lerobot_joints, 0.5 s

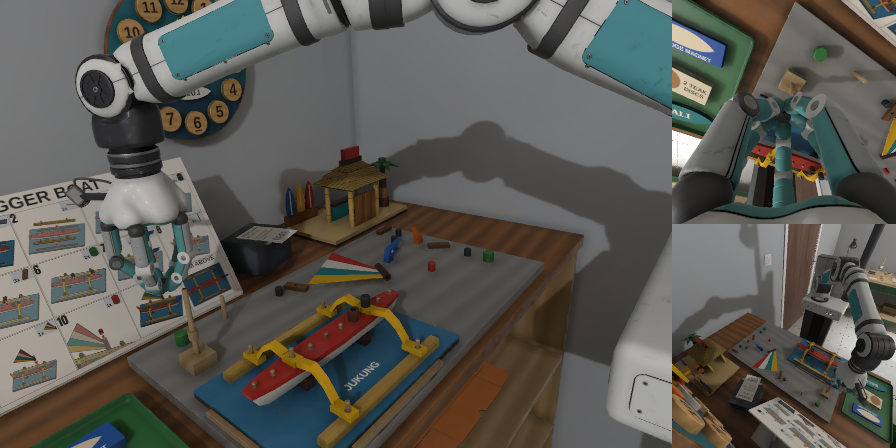R joints -30 51 55 0 73 145, 670 351 166, 1 0 -100, -42 -91 0, 10, tips 0 -12 146, 12 -4 147, 7 10 146, -8 10 146, -12 -4 146. Torso joints 661. Base. Camera 119 589 432, 64 -69 -35, -75 -66 -6
{"j1.pos": -29.9, "j2.pos": 51.4, "j3.pos": 55.2, "j4.pos": 0.0, "j5.pos": 72.9, "j6.pos": 144.5, "grip.pos": 6, "thumb_x.pos": 0.0, "thumb_y.pos": -12.4, "thumb_z.pos": 145.8, "index_x.pos": 11.5, "index_y.pos": -3.9, "index_z.pos": 146.6, "middle_x.pos": 7.5, "middle_y.pos": 10.3, "middle_z.pos": 146.3, "ring_x.pos": -8.5, "ring_y.pos": 10.4, "ring_z.pos": 146.3, "little_x.pos": -12.3, "little_y.pos": -4.3, "little_z.pos": 146.1, "t1.pos": 660.6, "forward.pos": 0.0, "left.pos": 0.0, "turn_left.pos": 0.0}

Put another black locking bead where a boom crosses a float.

{"j1.pos": -28.9, "j2.pos": 35.3, "j3.pos": 85.9, "j4.pos": -0.4, "j5.pos": 58.6, "j6.pos": 138.4, "grip.pos": 0, "thumb_x.pos": 0.0, "thumb_y.pos": -4.3, "thumb_z.pos": 141.1, "index_x.pos": -1.1, "index_y.pos": 0.8, "index_z.pos": 138.8, "middle_x.pos": 0.2, "middle_y.pos": 0.2, "middle_z.pos": 138.6, "ring_x.pos": -0.6, "ring_y.pos": 0.6, "ring_z.pos": 139.0, "little_x.pos": -1.1, "little_y.pos": -0.2, "little_z.pos": 139.1, "t1.pos": 660.4, "forward.pos": 0.0, "left.pos": 0.0, "turn_left.pos": 0.0}
